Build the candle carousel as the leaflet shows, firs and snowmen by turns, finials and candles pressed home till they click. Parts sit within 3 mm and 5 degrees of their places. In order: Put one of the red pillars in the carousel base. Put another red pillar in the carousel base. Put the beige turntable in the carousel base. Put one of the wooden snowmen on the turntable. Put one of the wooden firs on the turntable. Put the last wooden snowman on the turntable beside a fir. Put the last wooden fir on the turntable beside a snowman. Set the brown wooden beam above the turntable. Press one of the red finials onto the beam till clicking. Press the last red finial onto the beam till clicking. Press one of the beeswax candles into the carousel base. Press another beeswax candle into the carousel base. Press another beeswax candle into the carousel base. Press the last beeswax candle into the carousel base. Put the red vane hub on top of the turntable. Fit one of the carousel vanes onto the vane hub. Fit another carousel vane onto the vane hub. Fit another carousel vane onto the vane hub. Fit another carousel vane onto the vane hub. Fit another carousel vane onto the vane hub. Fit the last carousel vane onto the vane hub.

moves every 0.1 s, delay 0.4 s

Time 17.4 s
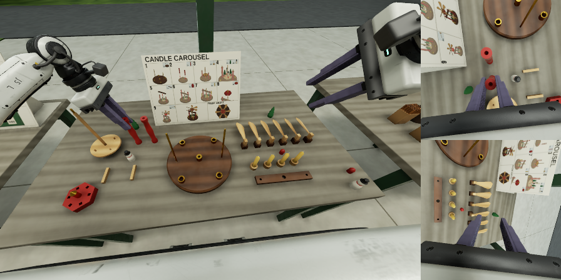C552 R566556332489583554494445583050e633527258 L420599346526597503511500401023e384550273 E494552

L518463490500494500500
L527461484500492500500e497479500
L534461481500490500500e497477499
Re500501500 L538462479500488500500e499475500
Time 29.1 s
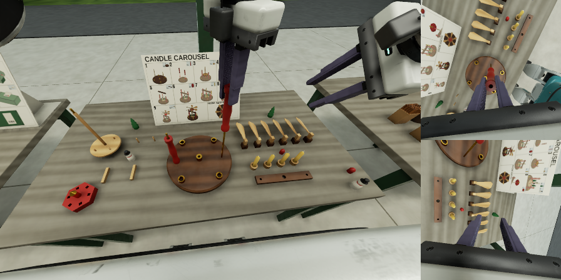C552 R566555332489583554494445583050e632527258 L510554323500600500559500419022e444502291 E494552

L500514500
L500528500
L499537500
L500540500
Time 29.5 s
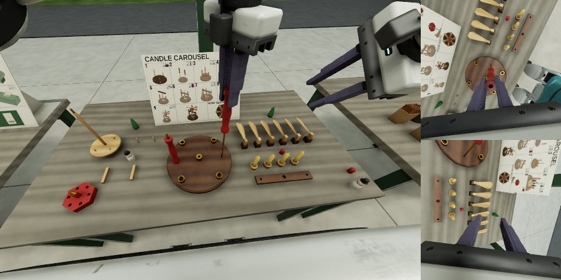C552 R566555332489583554494445583050e633527258 L510555323500600500559500419022e444503291 E494552

L500542500
L500542500
L500541500
L500539500
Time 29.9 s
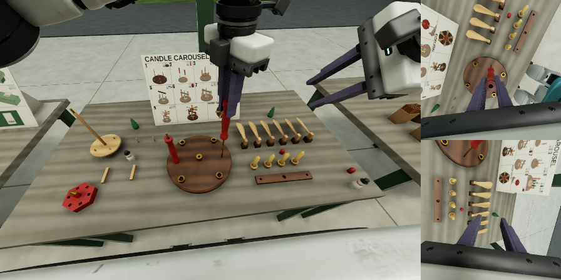C552 R566555332489583554494445583050e633527258 L510566323500600500559500419022e442507293 E494552

L500529500
L500518500
L500509500
hold
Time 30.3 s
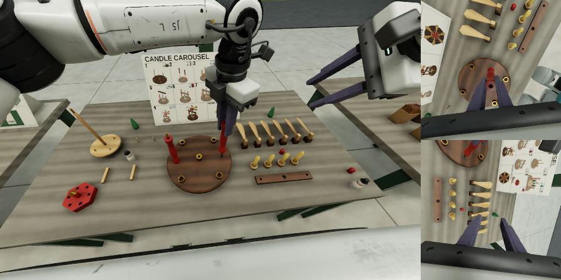C552 R566555332489583554494445583050e633527258 L510585323500600500559500419022e440516296 E494552

hold
L500500500500500500514
hold
hold
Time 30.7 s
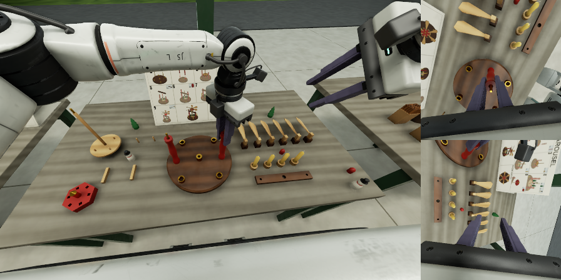C552 R566555332489583554494445583050e633527258 L510594323500600500559500419022e440521297 E494552

hold
L500497500
L500484500
L500470500
L500464500
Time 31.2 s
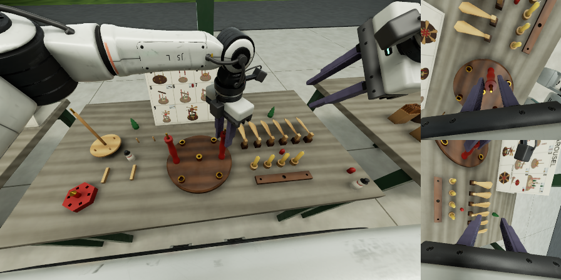C552 R566555332489583554494445583050e633527258 L510594323500600500559500419036e440521297 E494552

L498466500
L488474501
L474481503500500501496
L458485505
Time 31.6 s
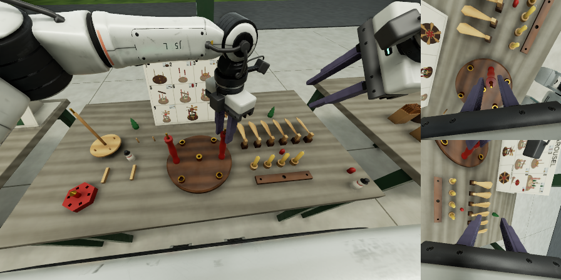C552 R566555332489583554494445583050e633527258 L510587323501600500559500419036e440517296 E494552

L446487507e455493491
L441489507e452495488
L440490507499500500500e454498486
L440491508
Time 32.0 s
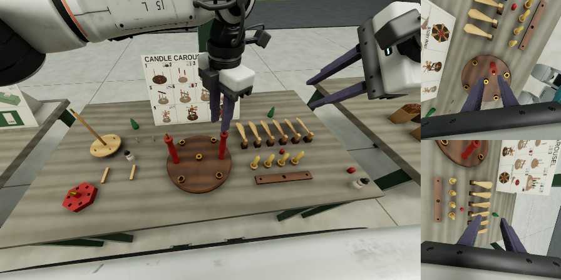C552 R566555332489583554494445583050e632527258 L504575324500600501559500419036e435512294 E494552

L440493508
L440494507
L439494507
L439494507
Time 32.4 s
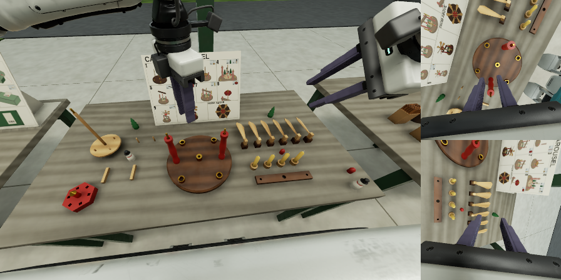C552 R566555332489583554494445583050e633527258 L479570327501600501559500419032e414510289 E494552

L440495508500499501500
L440496508
L440497507e480502481
L439498508
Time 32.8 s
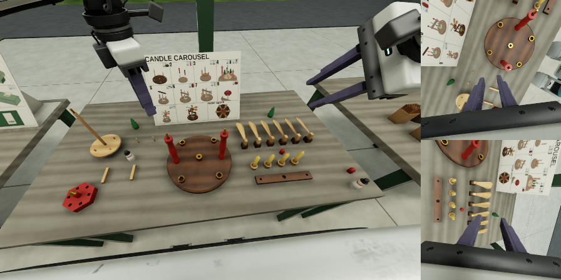C552 R566555332489583554494445583050e633527258 L452567330501600500559500419032e396512281 E494552

L439498508
L440501507
L444504507
L457507505
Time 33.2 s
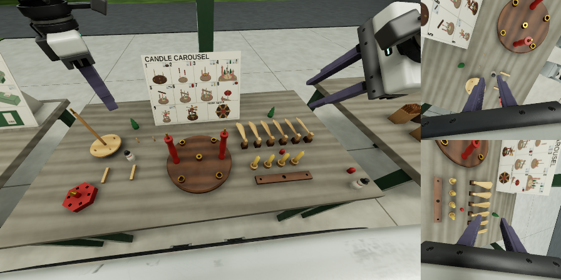C552 R566555332489583554494445583050e633527258 L425565334501600500559500420032e385514272 E494552

L471509503
L486507502
L496503501
hold
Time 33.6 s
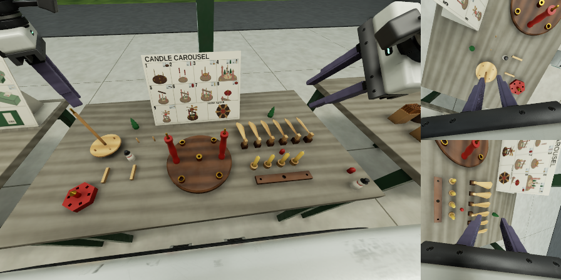C552 R566555332489583554494445583050e633527258 L398565337501600500559499420032e380517267 E494552

hold
L500510501
L500522500500499501500
L499529500
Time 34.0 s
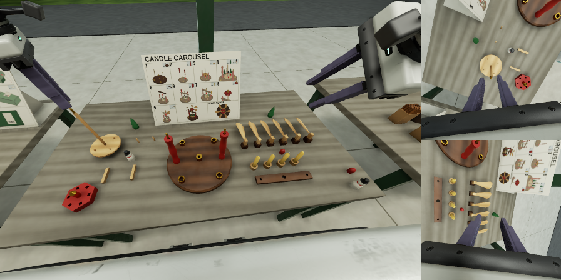C552 R566555332489583554494445583050e633527258 L390568338500600500559500420032e379518266 E494552

L500530500
L500524500
L500516500500500500468
L500508500
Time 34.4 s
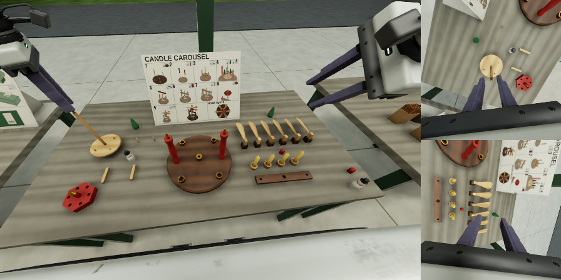C552 R566555332489583554494445583050e632527258 L390572338499600500560500420032e378520265 E494552

L500503500
hold
hold
hold
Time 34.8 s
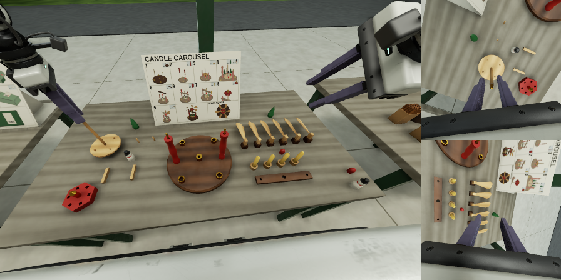C552 R566555332489583554494445583050e633527258 L390583338499600500560500420032e377524265 E494552

hold
hold
hold
L500489500e501492499
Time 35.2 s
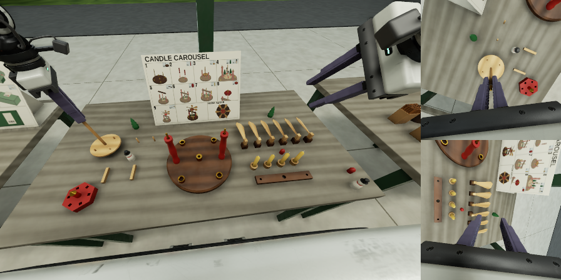C552 R566555332489583554494445583050e633527258 L390584338499600500560500420009e377525265 E494552

L500478500
L501472500
L503471500
L512468498
L525465496
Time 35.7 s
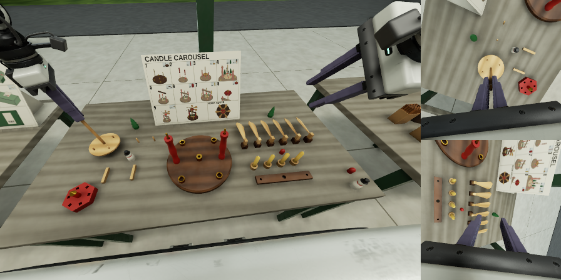C552 R566555332489583554494445583050e633527258 L390581338499600500560500420009e377523265 E494552

L537466494
L545469492
L548472491500501500500e513478504
L550474491e516475505
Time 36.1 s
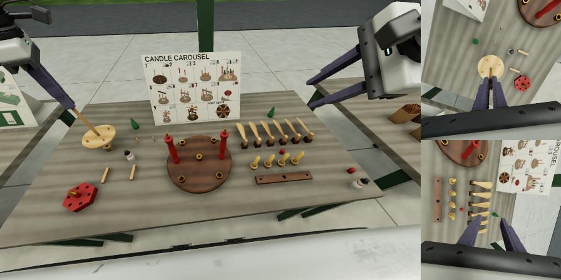C552 R566555332489583554494445583050e633527258 L394567337499600500560500420009e379518266 E494552

L551475491e520473506
L551477492e523474507
L551477492e524479509
L552478491e525483510
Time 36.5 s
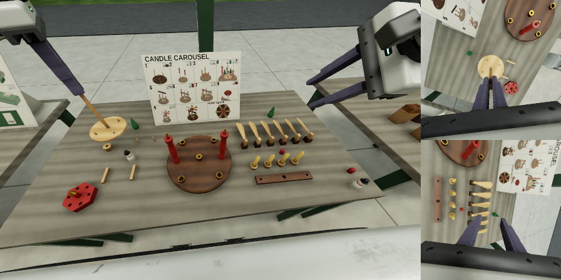C552 R566555332489583554494445583050e633527258 L414554334499600500559501420009e384510268 E494552

L553480491e529478507
L553482491e532477505
L553483491e533482506
L554487491e535486508
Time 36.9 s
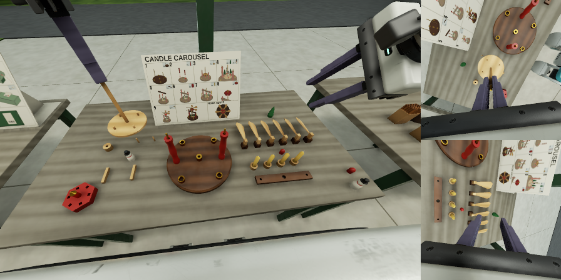C552 R566555332489583554494445583050e632527258 L437543330499600500559501420009e394499272 E494552

L555493491500501499500e535490508
L554500491
L545513492
L535527494
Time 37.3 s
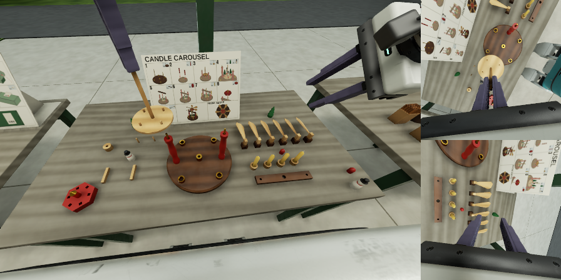C552 R566555332489583554494445583050e633527258 L461535326499600500559501420009e408490275 E494552

L523541496
L514551498
L506554499
L502551500
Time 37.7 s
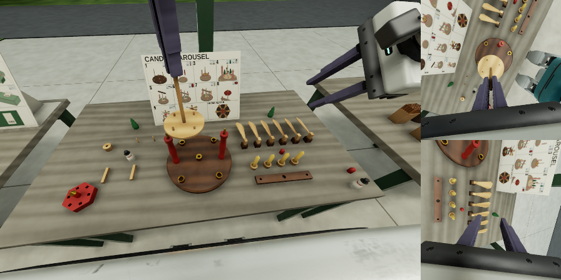C552 R566555332489583554494445583050e632527258 L483538322499600500559501419009e423487279 E494552

L501539500
L500527500
L499513500
L499503500
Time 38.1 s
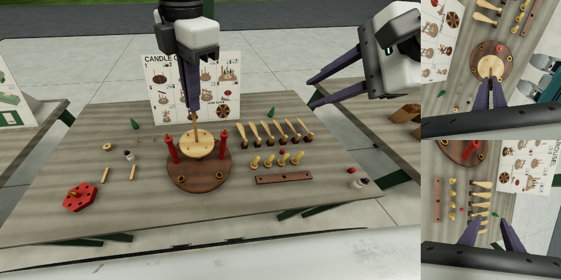C552 R566555332489583554494445583050e632527258 L488561321499600500559500419009e423494284 E494552

hold
hold
L500501500
L500503500
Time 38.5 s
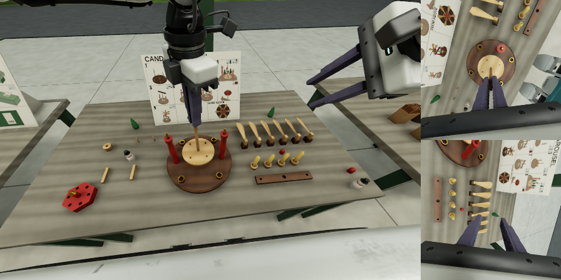C552 R566555332489583554494445583050e633527258 L488571321499600500559500419009e422499287 E494552

L500505500
L500506500
L500505500
L500505500
L500505500
L500505500
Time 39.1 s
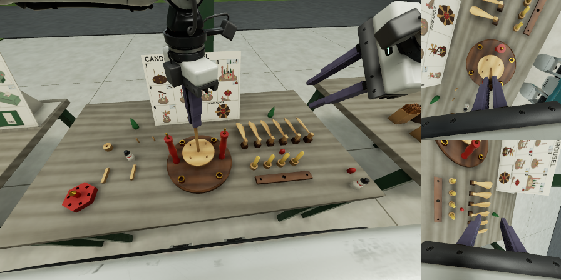C552 R566555332489583554494445583050e633527258 L488572321499600500559500419009e422500287 E494552

L500505500
L500505500
L500505500
L500505500
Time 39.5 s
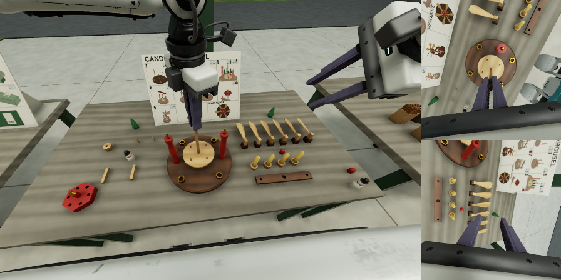C552 R566555332489583554494445583050e633527258 L488575321499600500559500419009e422501288 E494552

L500504500
hold
hold
L500501500500500500511
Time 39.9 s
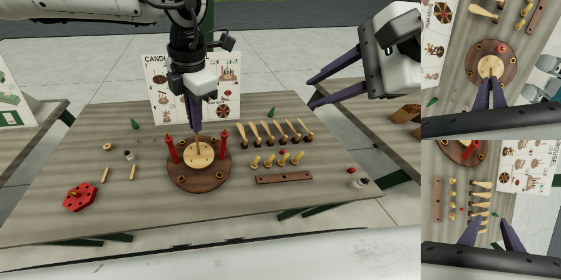C552 R566555332489583554494445583050e633527258 L488577321499600500559500419009e422502288 E494552

hold
hold
hold
L500497500
L500485500
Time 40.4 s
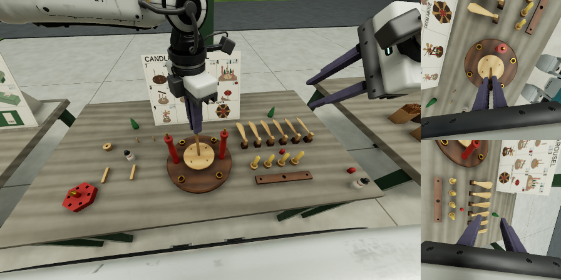C552 R566555332489583554494445583050e633527258 L488578321499600500559500419009e422502289 E494552

L500472501
L499465500499499500500
L497464500499499500528
L489474500498498501500
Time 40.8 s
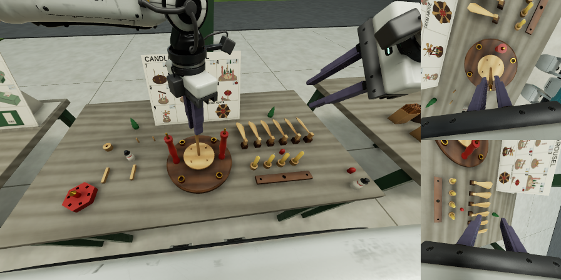C552 R566555332489583554494445583050e633527258 L488577321499600500559500419020e422502288 E494552

L477487501496495502500
L464502502493492504500
L454514502491490505500
L451523501491489505500
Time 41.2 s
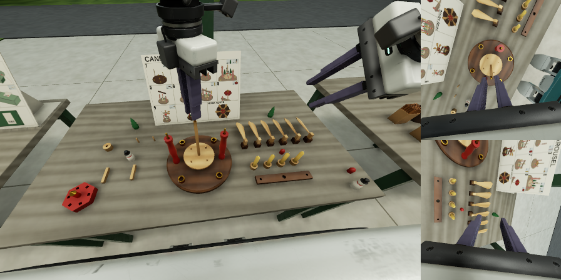C552 R566555332489583554494445583050e632527258 L487562321499600499560500420020e422497286 E494552

L450528502492488506500e480512499
L451531502492489507500
L453532502492490507500
L454534502492490507500
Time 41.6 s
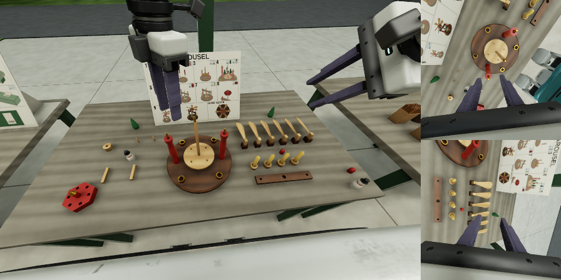C552 R566555332489583554494445583050e632527258 L470564322495599487570495429048e415499285 E494552

L454534501492491507500
L455535501493491507500
L457537502493491507500
L460537502493493507500
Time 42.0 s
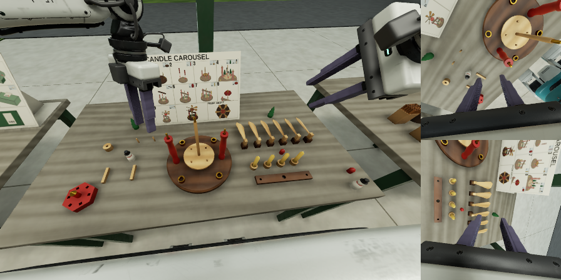C552 R566556332489583554494445583050e633527258 L448579323489596473582494442048e407506285 E494552

L465536501494494507500
L475530501496496505500
L485522501498498503500e504511504
L493512501
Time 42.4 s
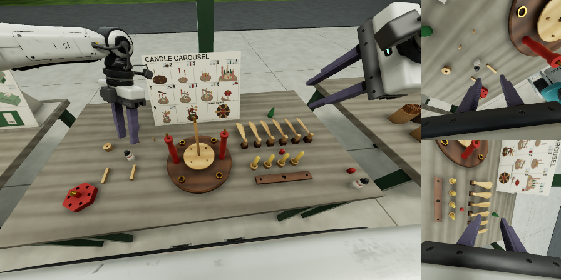C552 R566555332489583554494445583050e633527258 L429595323484590460589496455048e403516286 E494552

hold
hold
hold
L500511500
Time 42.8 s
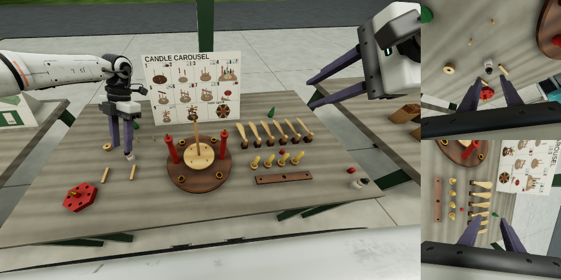C552 R566555332489583554494445583050e633527258 L419607323481586453592499460048e404524289 E494552

L499522500501500501500
L499529500
L501530500
L500524500
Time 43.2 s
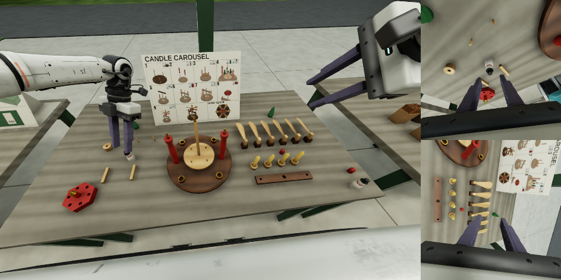C552 R566555332489583554494445583050e632527258 L419607324480587454592500460048e404525289 E494552

L500516500500500500460
L500509500500500500460
L500504500500500500460
hold
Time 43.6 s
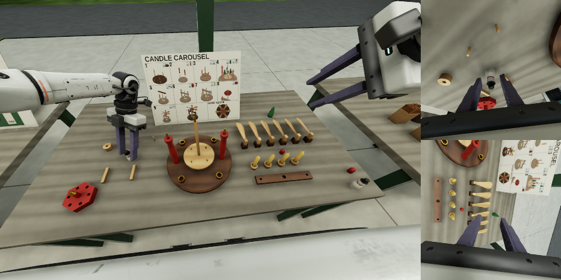C552 R566555332489583554494445583050e633527258 L418620323480587454592501460048e406531290 E494552

L500500500500500499460
hold
hold
hold
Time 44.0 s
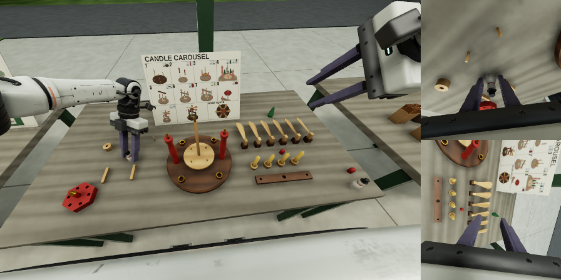C552 R566555332489583554494445583050e633527258 L418623323479586454592501460029e406534291 E494552

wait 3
L504490503500499500500
L510480506500498500500
L524475513500494501500
L538475520500491501500
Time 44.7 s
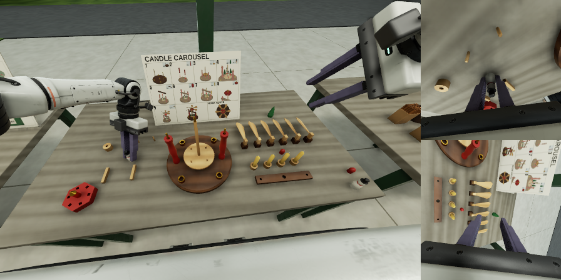C552 R566555332489583554494445583050e633527258 L418623323480587454592500460025e406534291 E494552

L549476521500489500500
L555478518500487500500
L559480511500486500500
L561482503500486500500
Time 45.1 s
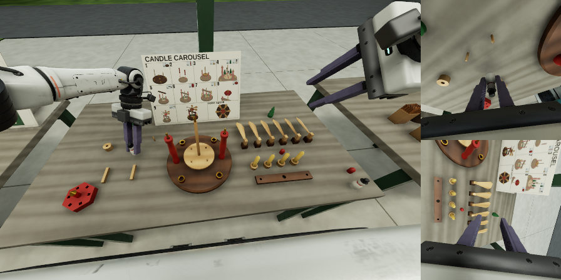C552 R566555332489583554494445583050e633527258 L426615328483587453594500467025e410532293 E494552

L560485495500485500500
L559488488500486499500e512489499
L552494483500488499500
L543500483500490500500
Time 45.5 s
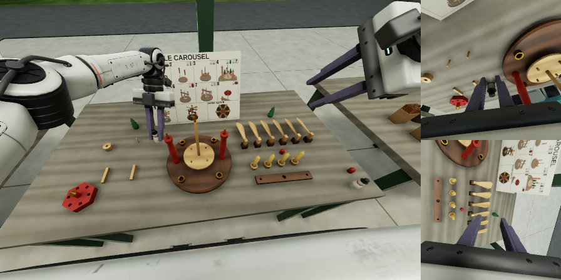C552 R566555332489583554494445583050e632527258 L451605334493587450599501486025e430533298 E494552

L526508488500493500500
L511512494500497499500
L502509498
L500504500
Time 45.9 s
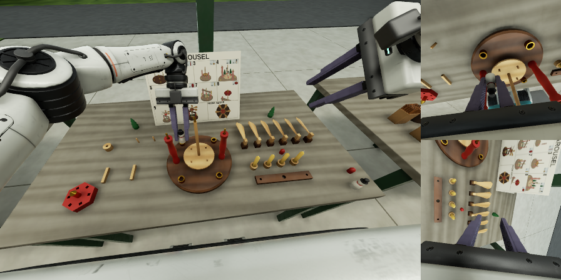C552 R566555332489583554494445583050e632527258 L476601329502587450600501506025e437530298 E494552

hold
hold
hold
L500502500
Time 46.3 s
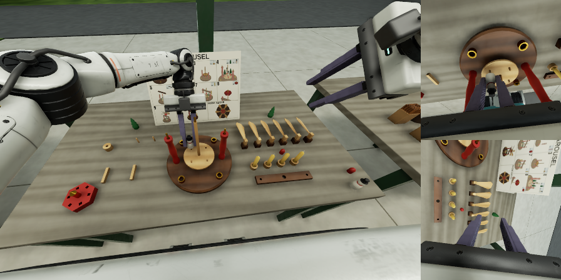C552 R566555332489583554494445583050e633527258 L481605326505587450599500510025e437531298 E494552

L500504501
L500506501
L500505500
L500505500
L500505500
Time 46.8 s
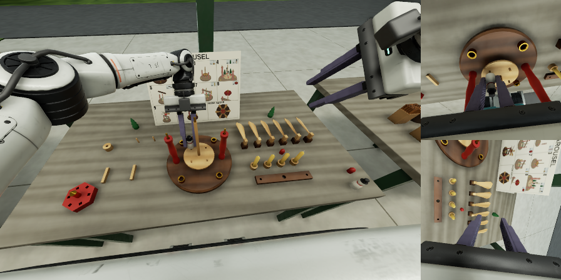C552 R566555332489583554494445583050e633527258 L481605326505587450599500510025e437531298 E494552

L500505500
L499504500
L499504500
L500504500
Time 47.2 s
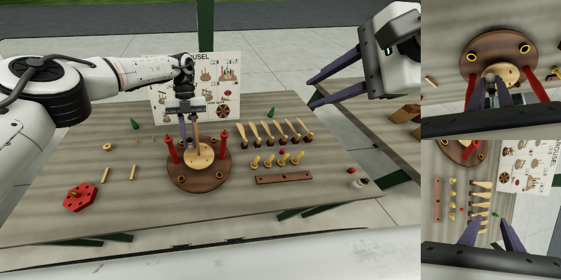C552 R566555332489583554494445583050e633527258 L481608326505587450599500510025e438533298 E494552

hold
hold
hold
L500500500500500500511
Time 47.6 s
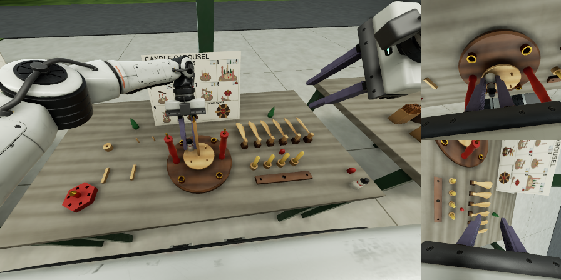C552 R566555332489583554494445583050e633527258 L481610326505587450599500510025e438534298 E494552

hold
hold
hold
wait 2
L500494500
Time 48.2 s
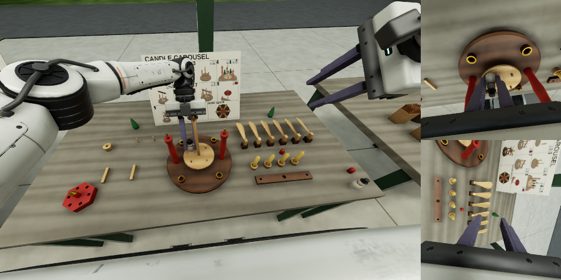C552 R566555332489583554494445583050e633527258 L481610326505587450599500510027e438534298 E494552

L500480500
L500470500
L500468499
L496473502502500500500
L488481507505501499500
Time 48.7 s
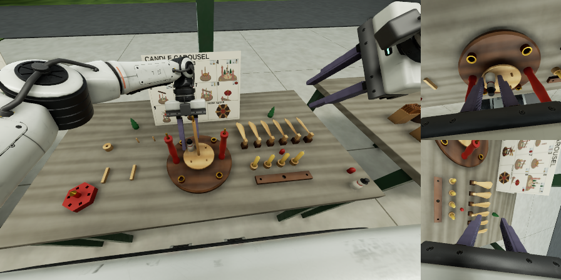C552 R566555332489583554494445583050e633527258 L481609326505587450599500510036e438534298 E494552

L477490514509503497515
L465496521514505495500
L457499526518507494500
L452501529520508494500
